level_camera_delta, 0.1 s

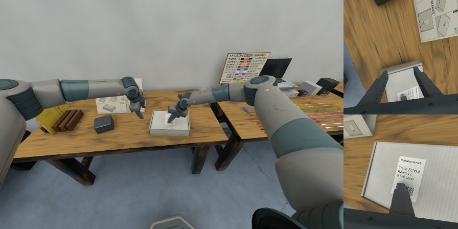R -17 615 609, -42 88 21, 91 42 6, 0. L -195 499 578, 1 93 38, 3 -38 92, 70. Base. Head -11 42. Camera 704, 0 67 74, 100 0 0

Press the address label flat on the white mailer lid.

R500498499500500500501 L500500501500500500500 B500500500
